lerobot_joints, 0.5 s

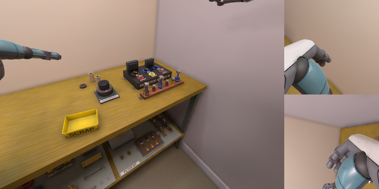R joints 39 92 31 120 -81 47 -49, 670 -359 472, 53 85 3, 71 -41 -58, 37, tips 22 28 153, 34 85 155, 9 84 154. L joints 92 49 -34 144 15 -106 133, 690 210 298, 85 -40 -34, -44 -90 -5, 119, tips 21 13 152, 30 -130 154, 6 -130 154. Torso joints 274. Base. Head -14 38. Camera 263 -22 416, 77 -20 -61, -25 -97 0
{"right_j1.pos": 38.9, "right_j2.pos": 92.0, "right_j3.pos": 31.4, "right_j4.pos": 120.0, "right_j5.pos": -80.7, "right_j6.pos": 47.1, "right_j7.pos": -49.1, "right_grip.pos": 31, "right_thumb_x.pos": 21.7, "right_thumb_y.pos": 27.6, "right_thumb_z.pos": 153.4, "right_index_x.pos": 33.8, "right_index_y.pos": 84.8, "right_index_z.pos": 154.7, "right_middle_x.pos": 8.6, "right_middle_y.pos": 84.5, "right_middle_z.pos": 154.4, "left_j1.pos": 91.5, "left_j2.pos": 48.6, "left_j3.pos": -34.3, "left_j4.pos": 143.8, "left_j5.pos": 15.3, "left_j6.pos": -106.2, "left_j7.pos": 133.5, "left_grip.pos": 100, "left_thumb_x.pos": 21.3, "left_thumb_y.pos": 13.5, "left_thumb_z.pos": 151.9, "left_index_x.pos": 29.9, "left_index_y.pos": -129.6, "left_index_z.pos": 153.6, "left_middle_x.pos": 5.8, "left_middle_y.pos": -130.1, "left_middle_z.pos": 154.5, "t1.pos": 273.9, "forward.pos": 0.0, "left.pos": 0.0, "turn_left.pos": 0.0, "pan.pos": -14.4, "tilt.pos": 37.8}

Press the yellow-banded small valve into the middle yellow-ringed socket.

{"right_j1.pos": 37.8, "right_j2.pos": 83.2, "right_j3.pos": 28.6, "right_j4.pos": 119.1, "right_j5.pos": -67.6, "right_j6.pos": 38.1, "right_j7.pos": -52.1, "right_grip.pos": 22, "right_thumb_x.pos": 20.9, "right_thumb_y.pos": 31.1, "right_thumb_z.pos": 153.7, "right_index_x.pos": 33.9, "right_index_y.pos": 84.9, "right_index_z.pos": 155.2, "right_middle_x.pos": 9.4, "right_middle_y.pos": 84.8, "right_middle_z.pos": 154.9, "left_j1.pos": 91.5, "left_j2.pos": 48.6, "left_j3.pos": -34.3, "left_j4.pos": 143.8, "left_j5.pos": 15.2, "left_j6.pos": -106.2, "left_j7.pos": 133.5, "left_grip.pos": 100, "left_thumb_x.pos": 21.3, "left_thumb_y.pos": 13.5, "left_thumb_z.pos": 151.9, "left_index_x.pos": 29.9, "left_index_y.pos": -129.5, "left_index_z.pos": 153.6, "left_middle_x.pos": 5.8, "left_middle_y.pos": -130.0, "left_middle_z.pos": 154.5, "t1.pos": 273.9, "forward.pos": 0.0, "left.pos": -0.2, "turn_left.pos": 0.0, "pan.pos": -14.4, "tilt.pos": 37.8}
